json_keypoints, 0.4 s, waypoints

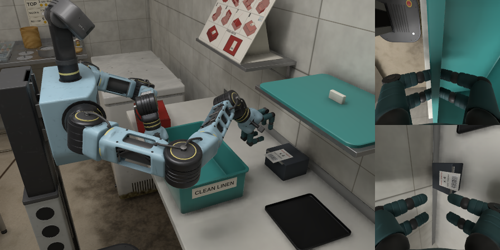R 664 -196 1038, 74 6 -67, -67 -5 -74, 30, tips 19 -23 109, 19 23 109, -19 23 109, -19 -23 109. L 311 -90 935, 14 -21 -97, 99 4 13, 0, tips 18 7 108, 19 -7 108, -19 -7 108, -19 7 108. Base. Camera 86 -1005 1602, 29 82 -48, 94 -34 -1
{"right": {"points": [575.5, -203.2, 1118.3, 681.0, -195.2, 1056.4, 647.4, -197.6, 1019.2], "thumb": [18.6, -23.1, 108.9], "index": [18.6, 23.3, 109.2], "middle": [-18.6, 22.8, 109.1], "ring": [-18.6, -23.0, 108.7]}, "left": {"points": [294.2, -64.9, 1051.5, 320.5, -89.5, 936.6, 300.7, -90.3, 934.0], "thumb": [18.4, 7.1, 108.3], "index": [18.6, -7.4, 108.2], "middle": [-18.6, -7.3, 108.4], "ring": [-18.6, 7.4, 108.5]}, "base": [0.0, 0.0, 0.000]}

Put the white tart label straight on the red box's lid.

{"right": {"points": [581.9, -211.1, 1048.0, 687.8, -205.7, 986.6, 654.6, -207.3, 949.5], "thumb": [18.6, -23.2, 108.9], "index": [18.6, 23.3, 108.6], "ring": [-18.6, -23.4, 108.7]}, "left": {"points": [293.6, -64.8, 1052.1, 319.9, -89.4, 937.2, 300.1, -90.1, 934.5], "thumb": [18.4, 3.3, 105.3], "index": [18.6, -1.9, 104.2], "middle": [-18.6, -1.6, 104.4], "ring": [-18.6, 2.0, 104.4]}}
